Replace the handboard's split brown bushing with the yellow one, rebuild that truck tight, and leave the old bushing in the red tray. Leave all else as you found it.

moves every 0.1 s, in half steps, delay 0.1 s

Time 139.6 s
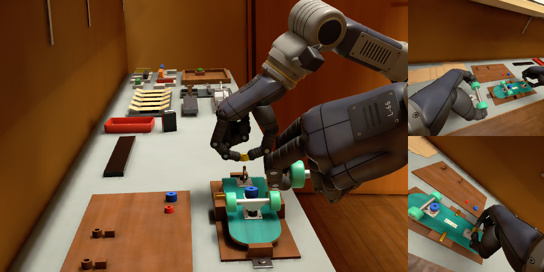C515 R514574465500600500400500497003t517533606i518558608m507545563r490542556l478542551e600553507 L530551384498571571600500504068t515494624i524411626m506410625r490457556l478458551e615568348

Lm499505500
hold
Lt501488500
hold
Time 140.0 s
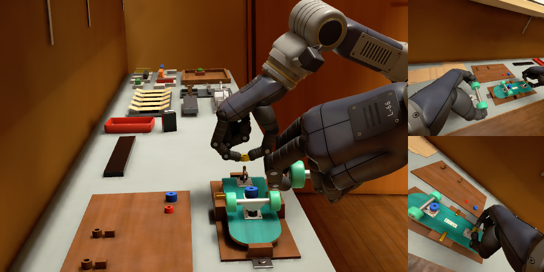C515 R515574465500600500400500498003t517533606i518558608m507545563r490542556l478542551e600553507 L530551384498571571600500504068t515494624i524411626m505410626r490457556l478458551e615568348

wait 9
Lm500505499
hold
hold
hold
hold
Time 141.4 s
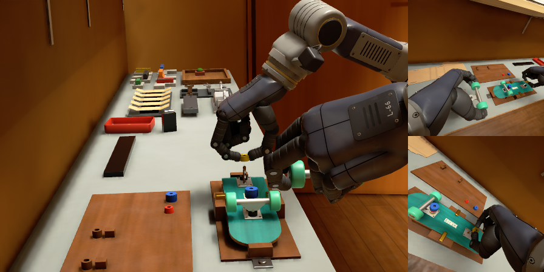C515 R515574465500600500400500498003t517533606i518558608m507545563r490542556l478542551e600553507 L530551384498571571600500504068t515494624i524411626m505410625r490457556l478458551e615568348

hold
Lm500505500
hold
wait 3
R502508499
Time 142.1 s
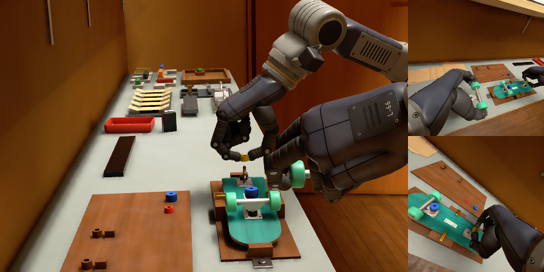C515 R515574465500600500400500498003t517533606i518558608m507545563r490542556l478542551e600553507 L530551384498571571600500504068t515494624i524411626m505410625r490457556l478458551e615568348

R500514500
R501512502
R501508502
Rt501505498i501494496r500501500
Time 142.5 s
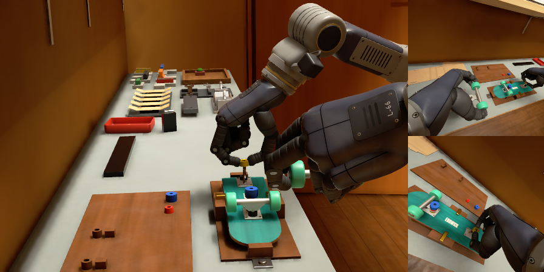C515 R515576465500600500400500498003t517533606i518558608m507545563r490542556l478542551e601554506 L530551384498571571600500504068t515494624i524411626m505410625r490457556l478458551e615568348

R502504499
hold
R503500500
hold
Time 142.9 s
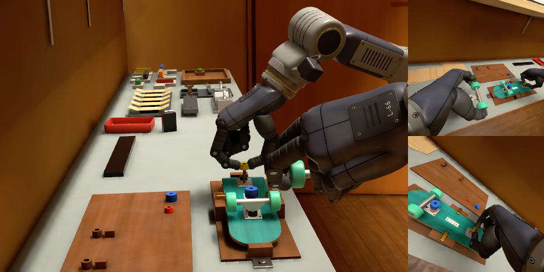C515 R514577465500600500400500498003t518533607i518558608m507545563r490543556l478542551e602555506 L530551384498571571600500504068t515494624i524411626m505410625r490457556l478458551e615568348

hold
hold
hold
hold
R502498499
hold
R502500499
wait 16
R502506499
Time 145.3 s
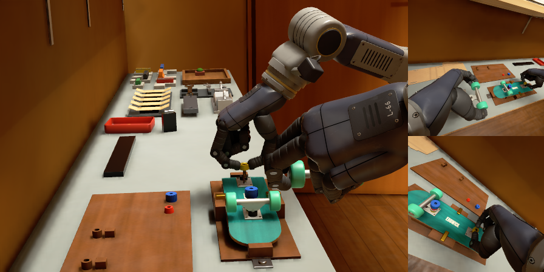C515 R514577465500600500400500498003t518533607i518558608m507545563r490543556l478542551e602555506 L530551384498571571600500504068t515494624i524411626m505410625r490457556l478458551e615568348

R502514499
R503518500 Li499506500
R503518500
R502514499
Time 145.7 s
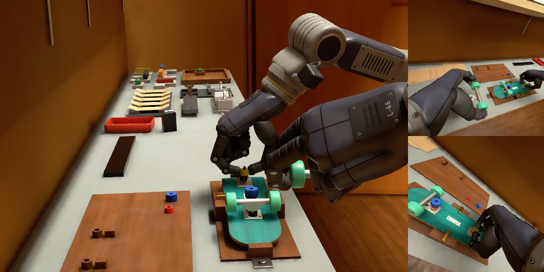C515 R515580465500600500400500498003t518533607i518558608m507545563r490543556l478542551e603556505 L530551384498571571600500504068t515494624i524411626m505410625r490457556l478458551e615568348

R502510499 Lt500488499
R503508500
R503506500t501503499i501495498
Rt500501499i500498499
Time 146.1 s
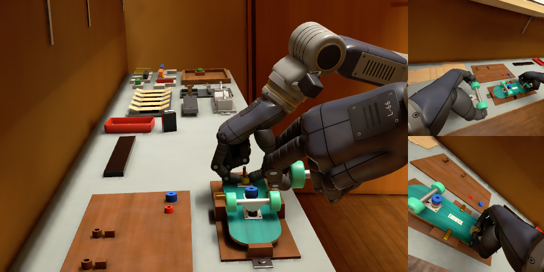C515 R515583465500600500400500498003t518533607i518558608m507545563r490543556l478542551e605557504 L530551384498571571600500504068t515493624i523411626m505410625r490457556l478458551e615568348

Rt500499500i500501500
Rt500498500i500502500 Lt501488500
Rt500496501i500504500
Rt500495500i500504500
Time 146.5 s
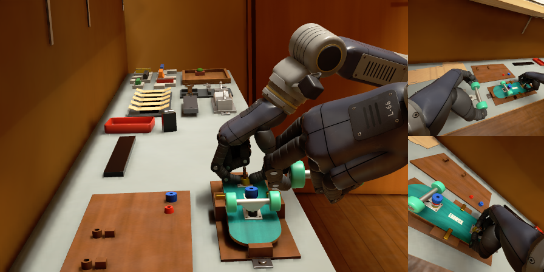C515 R515583465500600500400500498005t518532607i518559608m507545563r490543556l478542551e605557504 L530551384498571571600500504068t515493624i523411626m505410625r490457556l478458551e615568348

Rt499494500i499507500m500499505r500499502l500498504
Rt499495500m500499506r500498506l500499503
Rt499498500i499504500m500500506r500499504l501498506
Rt500501500i500501500m500500506r500499503
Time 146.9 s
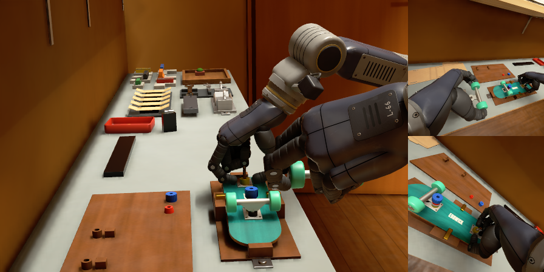C515 R515583465500600500400500498014t517526606i518566607m507544567r490542559l478540553e605557504 L530551384498571571600500504068t515494624i523411626m505410625r490457556l478458551e615568348

Rt500502500m500500505r500500502l500500503
Ri500499500m500499504l500500502
Rr500500502l500500502
Rr500500502
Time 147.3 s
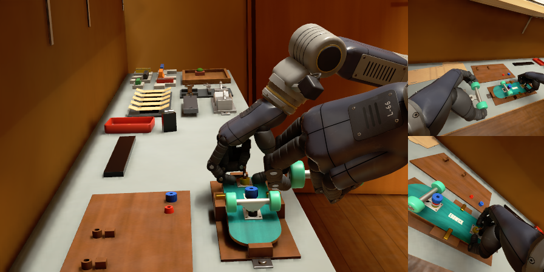C515 R515583465500600500400500498012t517527606i517566607m507543574r490541563l478539558e605557504 L530551384498571571600500504068t515494624i523411626m505410625r490457556l478458551e615568348

Rr500500502
Rr500500502
hold
hold
Rr500499501
Li500506500
Lt500488500
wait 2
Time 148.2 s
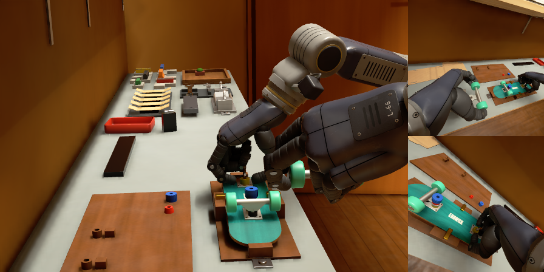C515 R515583465500600500400500498012t517528606i517566607m507543574r490540566l478539559e605557504 L530551384498571571600500504068t515494624i524411625m505410625r490457556l478458551e615568348

hold
Lt501488500
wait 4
R500488500
R502474499
